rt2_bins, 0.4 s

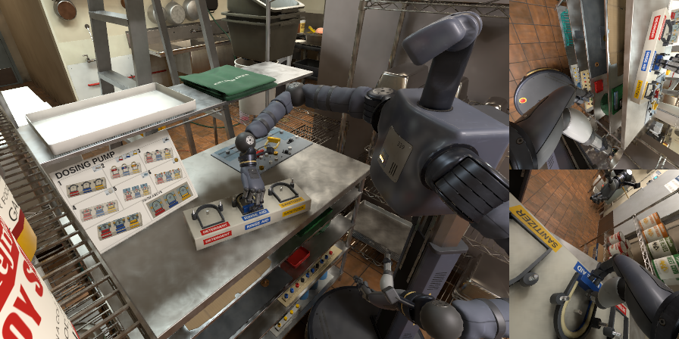R 503 -132 84, 21 11 -97, -41 91 2, 13, tips 15 33 124, 23 61 125, 6 60 126, -10 43 56, -22 42 50. L 193 176 101, -13 -99 -5, -51 3 86, 96, tips 15 12 123, 21 -106 124, 4 -106 125, -13 -107 122, -28 -104 102. Base. Camera 531 671 771, -4 -83 -56, -100 6 -1

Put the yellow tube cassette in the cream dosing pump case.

0 128 128 128 128 128 128 191 128 124 128 129 131 128 128 132 128 128 127 132 127 127 131 128 128 128 128 128 128 0 128 128 128 128 128 128 128 128 128 128 128 128 128 128 128 128 128 128
